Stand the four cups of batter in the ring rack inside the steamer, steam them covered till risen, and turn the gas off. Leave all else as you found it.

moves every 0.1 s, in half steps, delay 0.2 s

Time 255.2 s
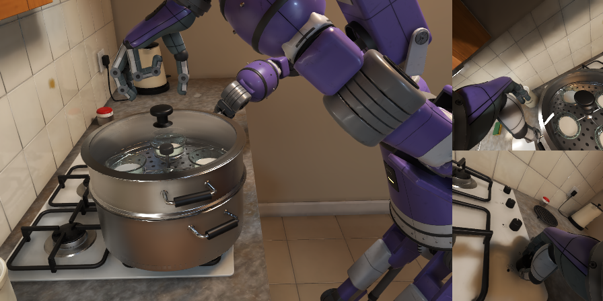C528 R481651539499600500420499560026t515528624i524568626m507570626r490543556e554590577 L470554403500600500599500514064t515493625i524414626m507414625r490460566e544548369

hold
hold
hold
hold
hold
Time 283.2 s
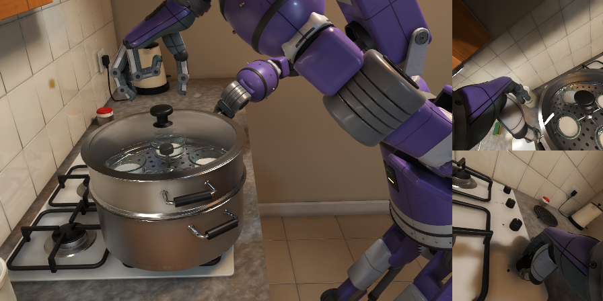C528 R481651539499600500420499560026t515527624i524568625m506569625r490543556e554590577 L470554403500600500599500514064t515493625i524414626m507414625r490460566e544548369

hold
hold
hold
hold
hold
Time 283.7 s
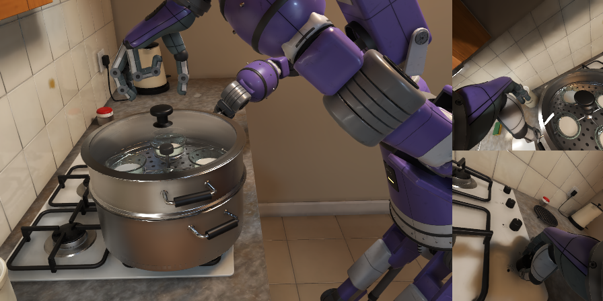C528 R481651539499600500420499560026t515527624i524568625m506569625r490543556e554590577 L470554403500600500599500514064t515493625i524414626m507414625r490460566e544548369

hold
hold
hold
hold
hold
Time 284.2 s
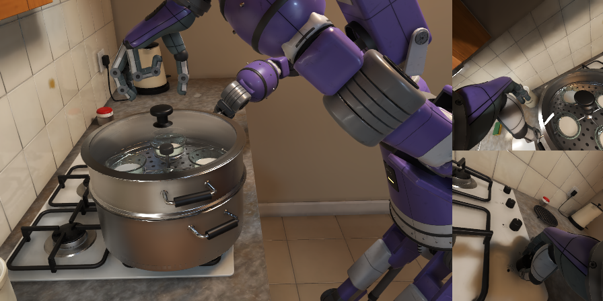C528 R481651539499600500420499560026t515527624i524568625m506569625r490543556e554590577 L470554403500600500599500514064t515493625i524414626m507414625r490460566e544548369

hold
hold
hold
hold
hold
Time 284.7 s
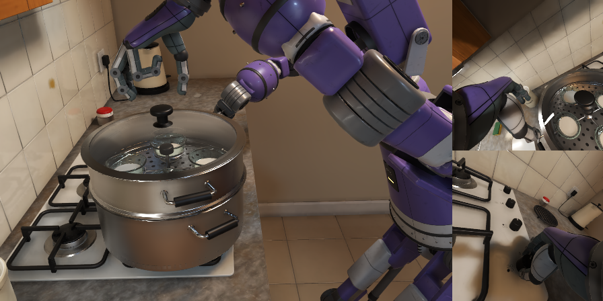C528 R481651539499600500420499560026t515527624i524568625m506569625r490543556e554590577 L470554403500600500599500514064t515493625i524414626m507414625r490460566e544548369

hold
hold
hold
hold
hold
